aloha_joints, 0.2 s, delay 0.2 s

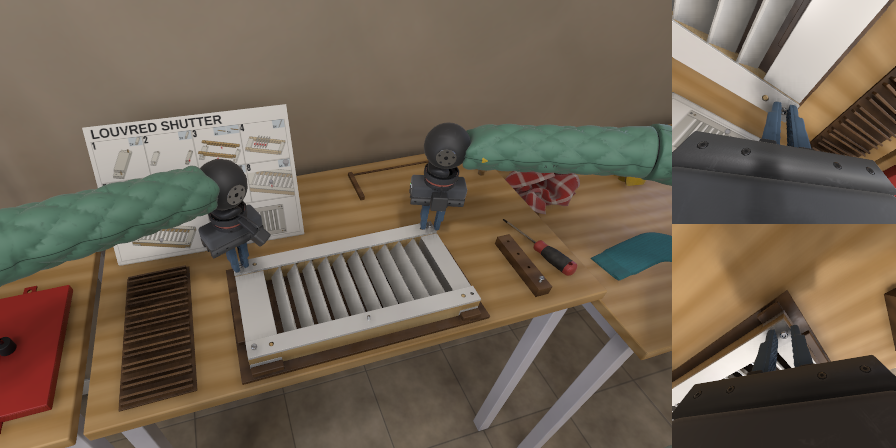R joints 97 49 -101 110 -88 84 81, 740 -216 61, 0 0 -100, -36 -93 0, 20. L joints 109 46 -116 109 98 -74 81, 744 214 62, 0 0 -100, -37 93 0, 10. Torso joints 598. Base. Camera 139 193 736, 68 -21 -70, -29 -96 1
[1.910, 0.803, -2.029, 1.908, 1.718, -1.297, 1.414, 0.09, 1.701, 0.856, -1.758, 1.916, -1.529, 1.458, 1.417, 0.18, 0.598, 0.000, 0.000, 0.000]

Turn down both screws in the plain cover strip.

[1.882, 0.812, -1.992, 1.908, 1.703, -1.320, 0.529, 0.00, 1.693, 0.855, -1.747, 1.912, -1.527, 1.469, 0.522, 0.18, 0.597, 0.000, 0.000, 0.000]
